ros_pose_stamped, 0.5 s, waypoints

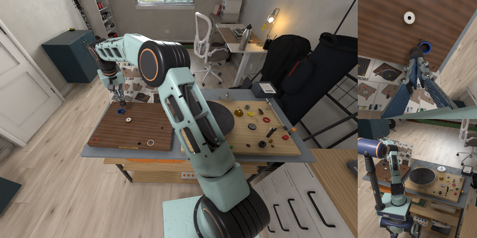R 626 365 166, 23 9 -97, -38 92 0, 3. Base. Camera -1 125 640, 66 -9 -74, -14 -99 0
pose: {position: {x: 0.6259, y: 0.3650, z: 0.1657}, orientation: {x: -0.194, y: 0.973, z: 0.023, w: 0.121}}
gripper: {position: 0.0033}
base: {forward: 0.0000, left: 0.0000, turn_left: 0.000}

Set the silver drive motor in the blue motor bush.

pose: {position: {x: 0.6376, y: 0.3981, z: 0.1438}, orientation: {x: -0.220, y: 0.967, z: 0.029, w: 0.126}}
gripper: {position: 0.0000}
